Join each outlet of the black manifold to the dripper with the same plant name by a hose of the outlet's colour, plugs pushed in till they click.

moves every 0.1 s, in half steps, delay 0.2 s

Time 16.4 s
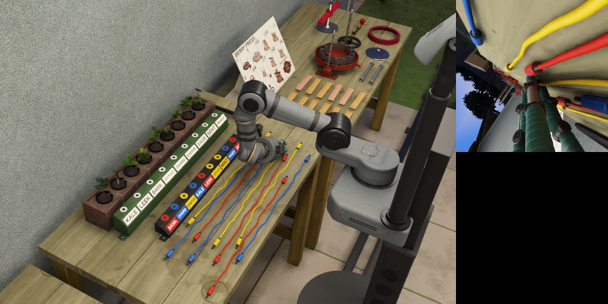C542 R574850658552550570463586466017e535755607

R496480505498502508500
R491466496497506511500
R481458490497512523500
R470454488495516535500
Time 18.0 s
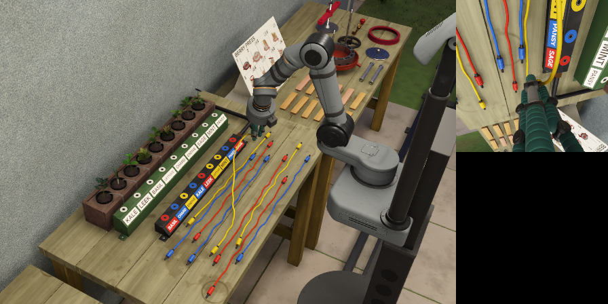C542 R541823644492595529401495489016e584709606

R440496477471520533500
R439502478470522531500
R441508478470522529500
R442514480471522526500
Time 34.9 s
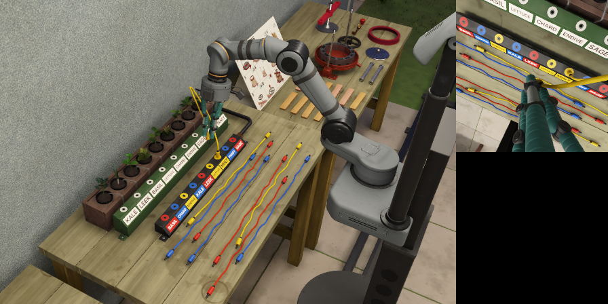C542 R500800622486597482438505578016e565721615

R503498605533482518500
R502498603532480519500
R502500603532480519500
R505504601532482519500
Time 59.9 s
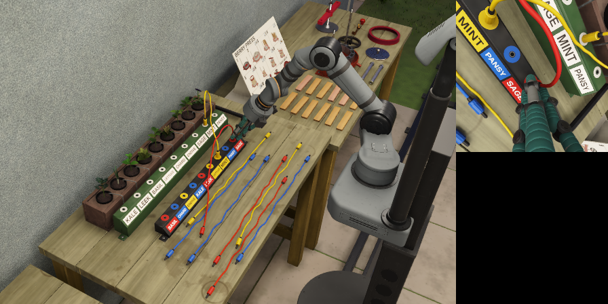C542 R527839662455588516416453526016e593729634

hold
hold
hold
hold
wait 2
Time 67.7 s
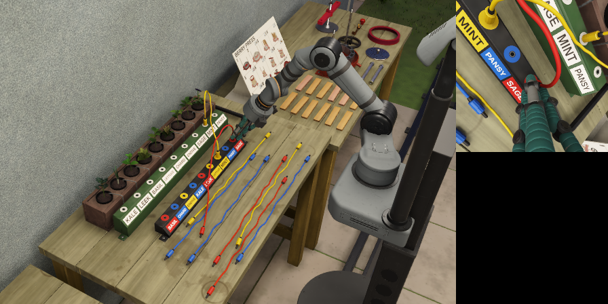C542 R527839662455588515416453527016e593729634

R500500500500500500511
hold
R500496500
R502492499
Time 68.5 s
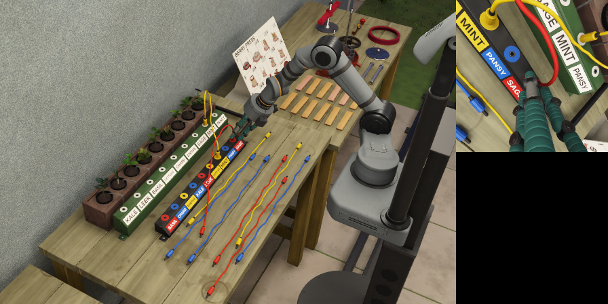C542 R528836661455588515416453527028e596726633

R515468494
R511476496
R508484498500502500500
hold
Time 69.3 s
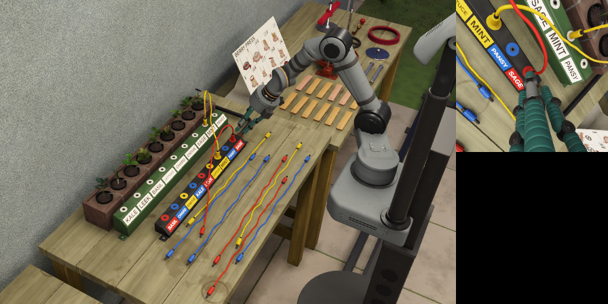C542 R532827660455588515417453529028e600719630

R500498500
R503492498
R506486499
R511476496
R516464488499500498500
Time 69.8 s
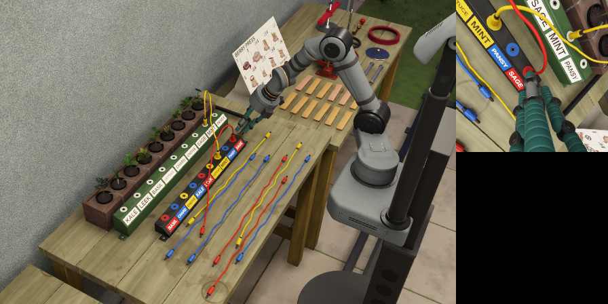C542 R532826660455588515417453529028e601718630

R520456475495504496500e517462469
R518458459490508494500e514464460
R511468443483512491500
R504478431478518485500
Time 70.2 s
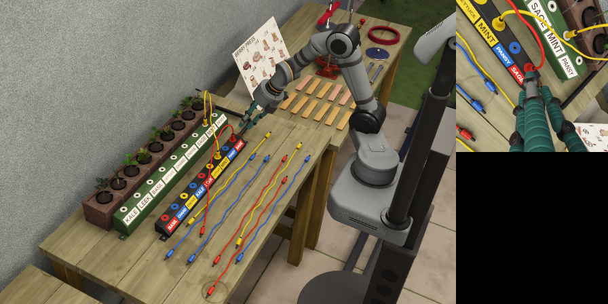C542 R536818656457589514417455531028e605710623

R493494423473524481500
R478510418466526478500
R467520420461530476500
R463522424459532477500
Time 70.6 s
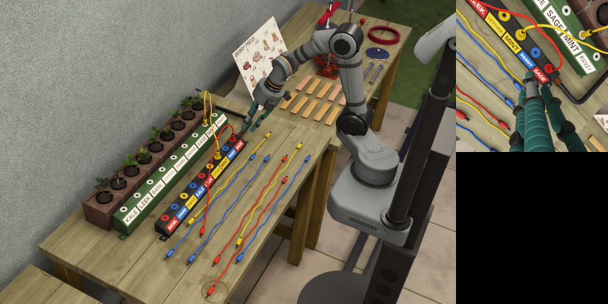C542 R536814640468595503419471551028e599709617

R461522425459532477500
R460522426459532477500
R458524427459532477500
R459524429459532477500
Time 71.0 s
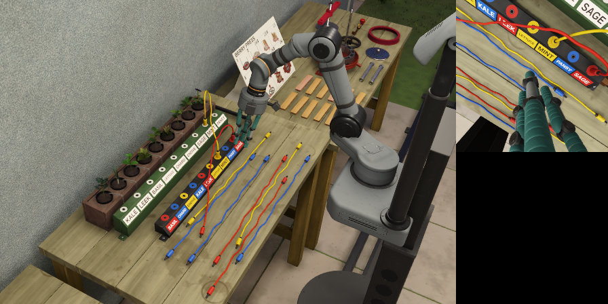C542 R527819623483596479432504573028e582715619

R462524430457532478500
R462524430457532478500
R460524431460532479500
R462526430460532479500
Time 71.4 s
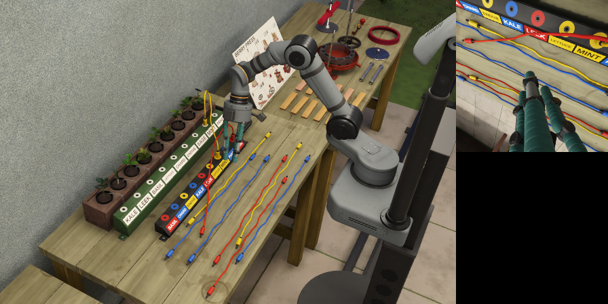C542 R518824607492587452455540580028e566726623

R463528429464530482500
R464530430467528482500
R466534429470524485500
R469538430474522487500
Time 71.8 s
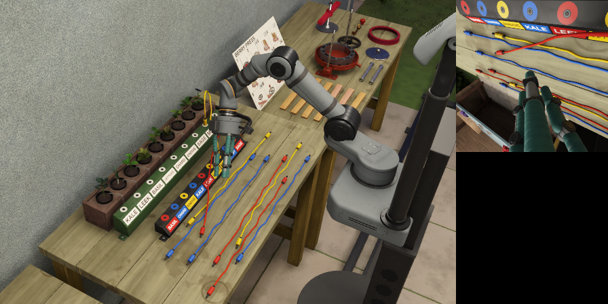C542 R510830591491572431482567572028e554738625

R471540429477520488500
R474538434480518489500
R477534444484514493500
R481528455488512495500
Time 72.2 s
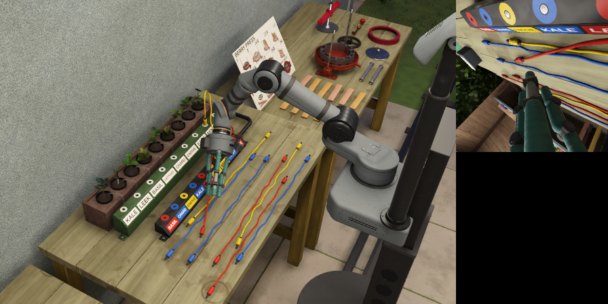C542 R503838576487557419501582558028e545750622

R487520466491508496500
R491514477494506497500
R496508489
hold
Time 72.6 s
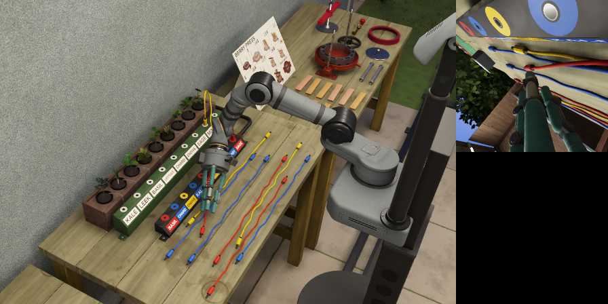C542 R499843566483550415509586550028e541757619

hold
hold
R499502494
R495506484
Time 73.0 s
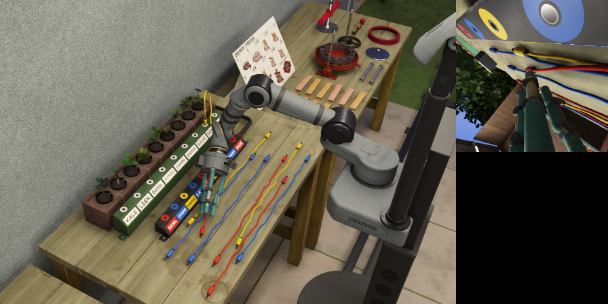C542 R498844566482550415510587549028e540757619

R492510470
R488512463
R491516464
R491518468497502499500
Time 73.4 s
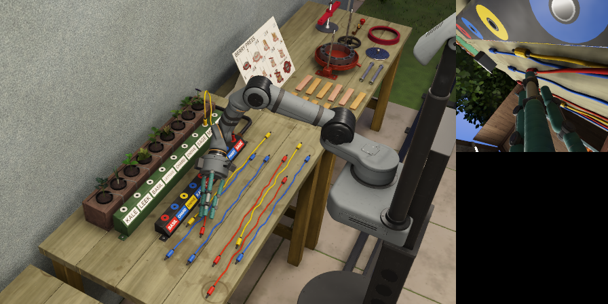C542 R497845561483550415510587549028e538758615

R494518478
R497518488500500500500
R498514492
R499508494500500500479
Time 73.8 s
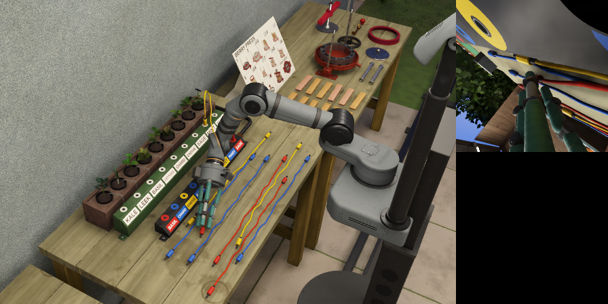C542 R495849555482549415510587548028e536762611

R500510496
hold
R500510496502500499500
hold
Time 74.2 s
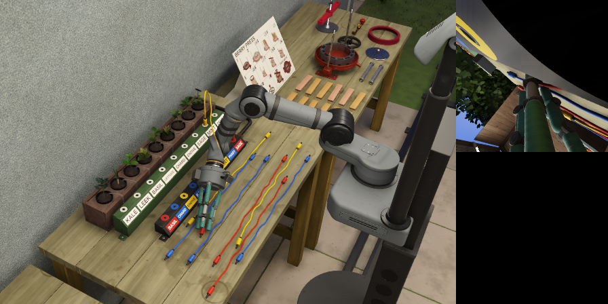C542 R495850555482549415510587548022e536763611

hold
R501506495
hold
hold
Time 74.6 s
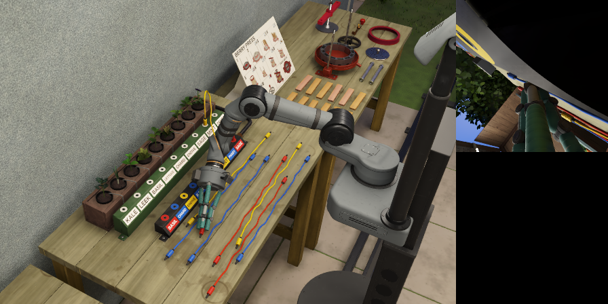C542 R495851555482549415510587548017e536763611

hold
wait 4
R501498495
R501488495503498501500
R499470503505496501500
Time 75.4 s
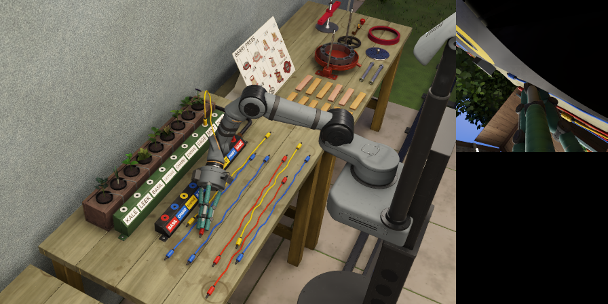C542 R495851555482549415510587548016e536762611

R499452514509494504500
R497434527513492506500
R495420535518488508500
R492408546525482511500
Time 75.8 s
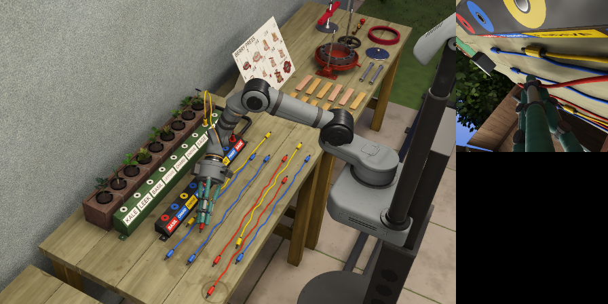C542 R495841557483555418506584555016e539752610

R490404554529480513500
R491402561530478512500
R491404565531478514500
R491414572534476515500
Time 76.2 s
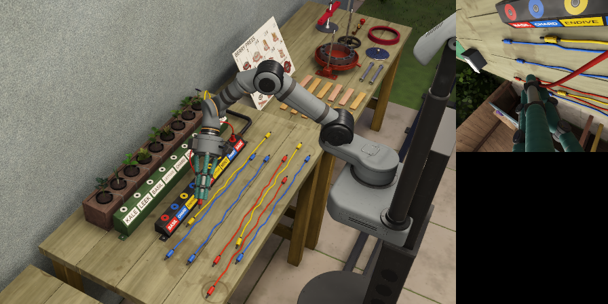C542 R493820569488570429489570571016e549735609

R494428577537476516500
R494446586538476517500
R495460595540474516500
R495476602540474516500
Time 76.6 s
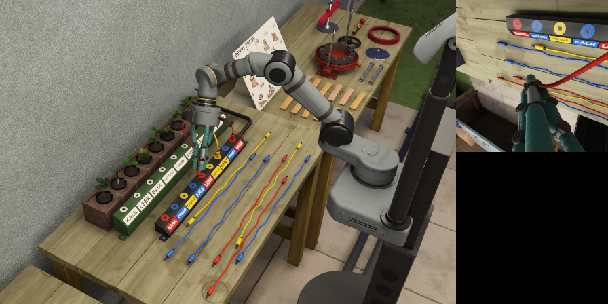C542 R492803586489585449468546583016e555727609

R494486605541472518500
R498492608543472519500
R500494608544474521500
R502494607544474521500
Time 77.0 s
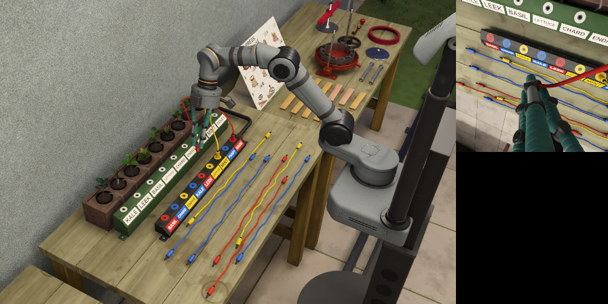C542 R491799609485595474447514583016e558724610

R502496607543472519500
R501498606543472519500
R501500606543474519500
R503506597540476516500
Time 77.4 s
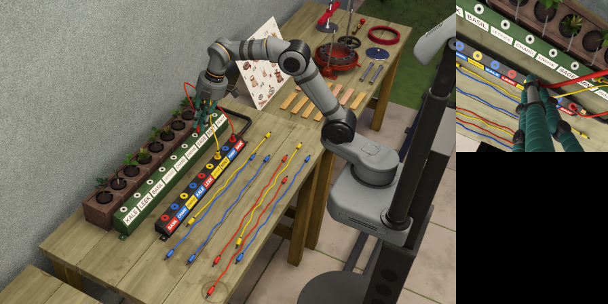C542 R492799632473596502431479569016e567720613

R503518586534480515500
R498534568526484513500
R494548550519488510500
R493562532512494505500
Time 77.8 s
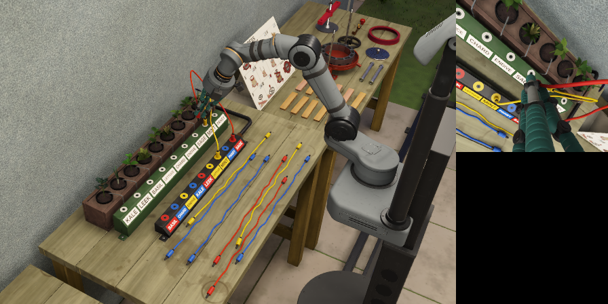C542 R492803651460590520425456549016e573718616

R491570517504498502500
R492566509501500502500
R494556506
R497540502500500500500
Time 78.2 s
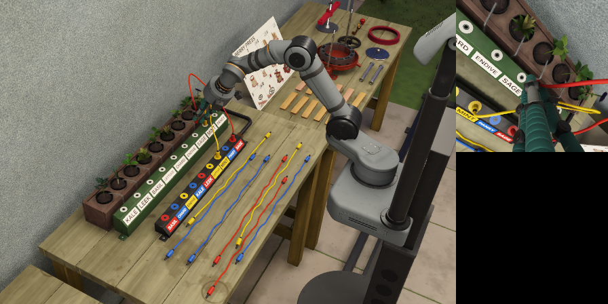C542 R490817656457587524425451544016e569722620

R497526502
R500514500
hold
hold
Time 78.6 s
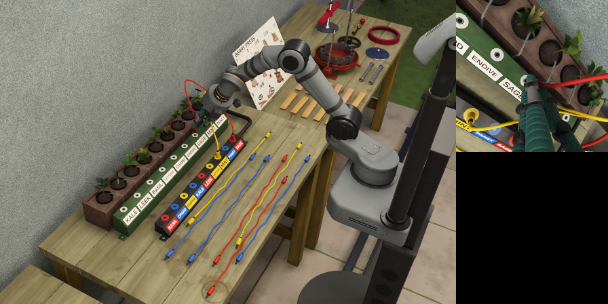C542 R489823657457587524425451544016e566725621

hold
hold
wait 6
R498508504
R497514506502500499500
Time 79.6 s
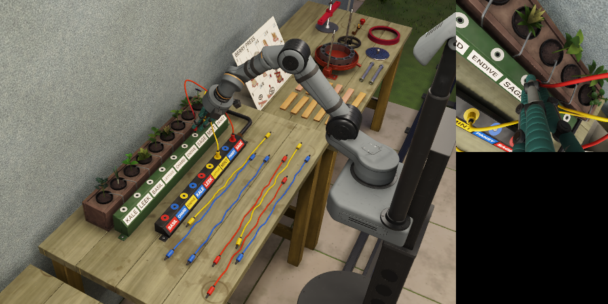C542 R490823657457587524425451544016e566725621

R498514504
R498512501
R501514502
R503520501499500498500
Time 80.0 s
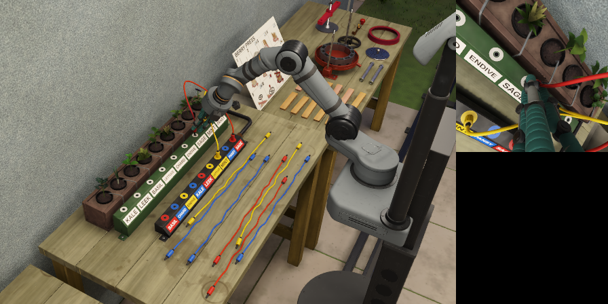C542 R489826657458587524424451544016e564727621

R504526500498500497500
R503530501498500497500
R504542500496502493500
R506544499495502491500
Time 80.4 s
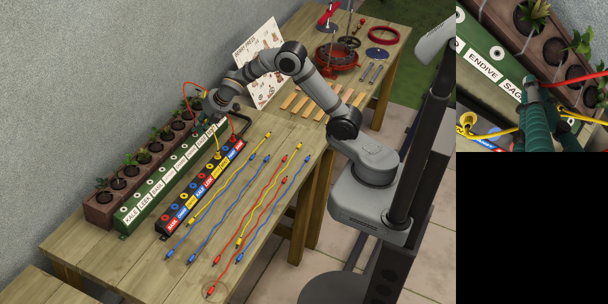C542 R489829657457587524424451543016e563728622

R506546499
hold
hold
R506540499
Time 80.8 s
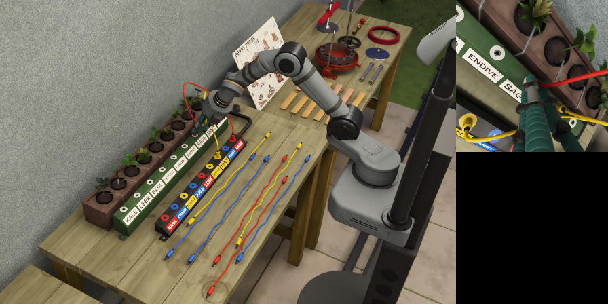C542 R489830657457587524425451544016e562729623

hold
hold
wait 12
R503520498497500495500
R500506500499500498500
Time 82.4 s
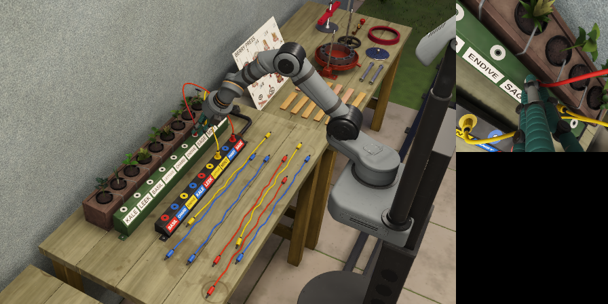C542 R489830657457587524425451544016e562729623

R500500500500500500500
R500496500500500500512
hold
hold
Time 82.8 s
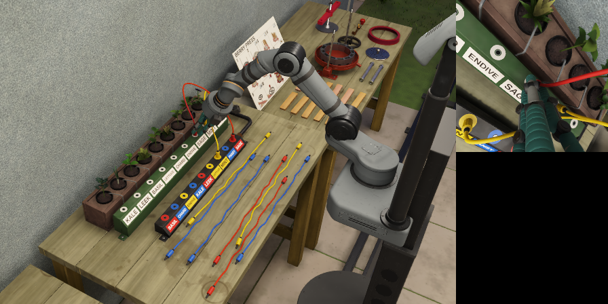C542 R489830657457587524424451544017e563728622

R500498500
hold
R502496499
R505488497
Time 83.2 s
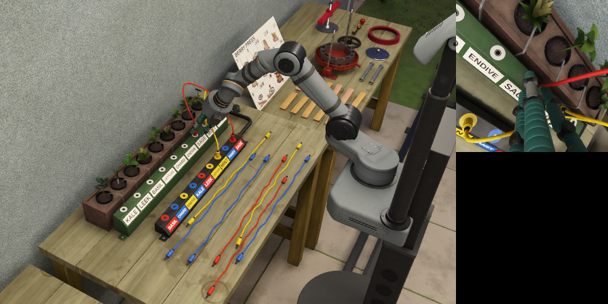C542 R489829657457587524425451544028e563728622

R510476494
R517464490501500497500
R528454484501496495500
R536450479503492489500
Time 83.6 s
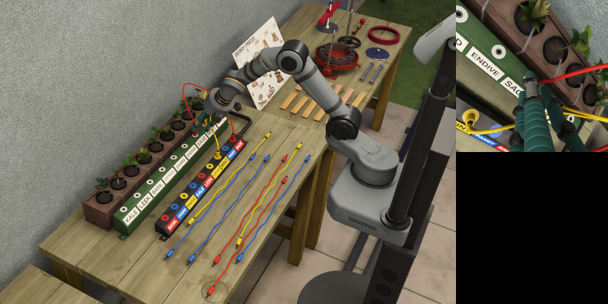C542 R492824656458587524424451544028e566724621

R549450474505486481500
R557454467507480473500
R566464462509476467500
R569474460510472462500
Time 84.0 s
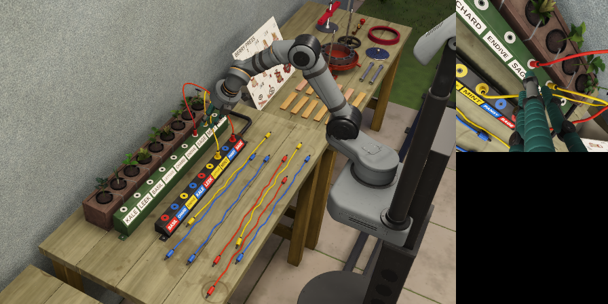C542 R502813650467591524415460533028e575717616

R569484460512470456500
R566492462512470456500
R559502466512470456500
R552512470513468455500
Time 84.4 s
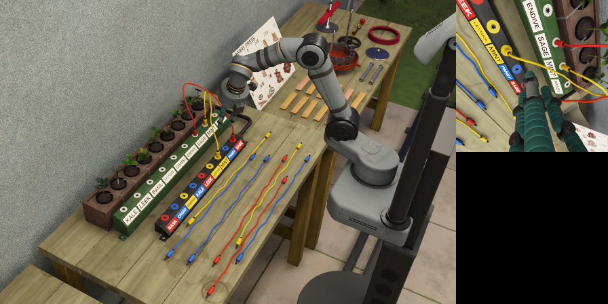C542 R517809642489596527402485511028e577714609

R541524474513468455500
R534532476513470455497
R530536476512470456497
R528538477512468456500
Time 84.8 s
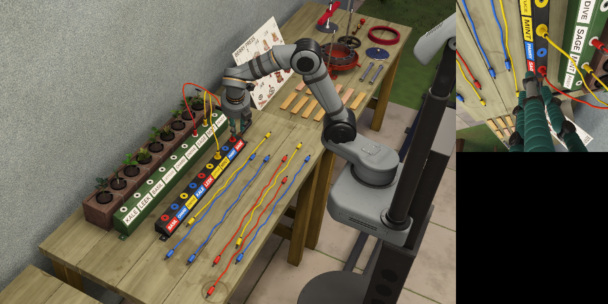C542 R527813636513593536402518487028e569717603

R529538479512468456500
R529538479513470458500
R529540479513470458500
R530540480511470459500
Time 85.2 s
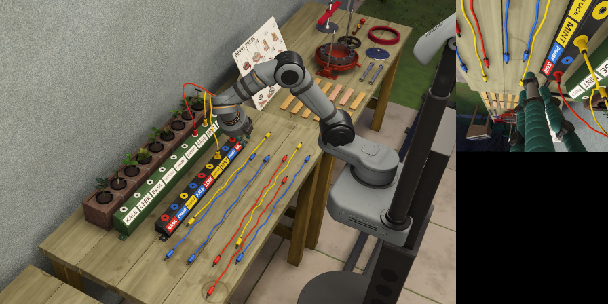C542 R533821631531581549419550468025e556724594

R531544486510470462500
R535548493510472462500
R537550500509474464500
R535552505510476469500
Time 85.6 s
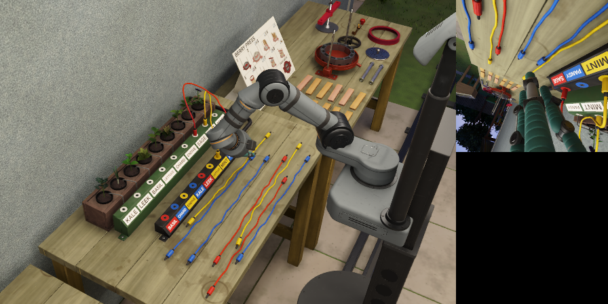C542 R540831628542565563447574458025e544735585

R533548509507480475500
R529540511505486481500
R521528509504490486500
R512518505500494493500
